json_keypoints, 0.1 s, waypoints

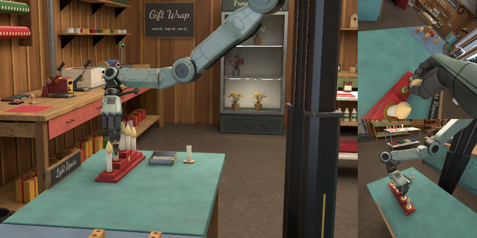R 611 -247 160, 0 1 -100, 17 99 1, 18, tips 20 38 149, 31 74 150, 8 75 150, -14 51 68. Camera 703 1741 567, -17 -97 -17, -98 17 0
{"arm": {"points": [610.0, -247.6, 280.0, 607.4, -265.4, 159.9, 613.7, -228.3, 160.1], "thumb": [20.1, 37.6, 148.9], "index": [31.2, 74.0, 149.8], "middle": [8.4, 74.5, 150.0], "ring": [-13.7, 51.4, 67.7]}}

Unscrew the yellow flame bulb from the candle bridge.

{"arm": {"points": [610.7, -247.2, 277.9, 608.3, -258.2, 157.9, 612.8, -235.3, 157.9], "thumb": [19.2, 41.6, 147.9], "index": [31.2, 71.9, 149.7], "middle": [8.3, 72.4, 148.9], "ring": [-13.7, 50.5, 67.5]}}
